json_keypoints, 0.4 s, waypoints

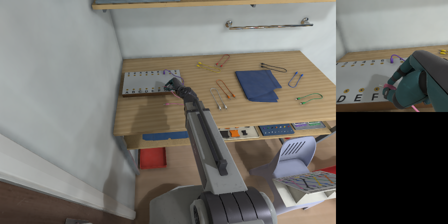R 739 119 912, 36 63 -68, 93 -33 19, 0, tips 17 39 122, 16 61 122, 7 33 73, -8 29 66, -17 31 59. Base. Head -5 53. Camera 28 165 1606, 60 -5 -80, -8 -100 0
{"arm": {"points": [695.8, 43.1, 993.8, 730.2, 122.3, 909.8, 748.7, 115.7, 913.6], "thumb": [16.8, 39.4, 122.1], "index": [15.9, 61.3, 121.9], "middle": [7.0, 33.1, 73.0], "ring": [-8.1, 29.2, 65.6], "little": [-17.4, 30.6, 58.8]}, "base": [0.0, 0.0, 0.000], "head": [-0.081, 0.929]}

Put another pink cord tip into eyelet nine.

{"arm": {"points": [698.2, 54.3, 968.1, 732.8, 133.4, 884.1, 751.3, 126.8, 887.9], "thumb": [16.8, 44.4, 120.1], "index": [15.9, 57.3, 120.9], "middle": [7.0, 33.1, 75.5], "ring": [-8.1, 29.2, 67.1], "little": [-16.4, 30.6, 61.3]}, "base": [-0.1, 0.1, 0.000]}
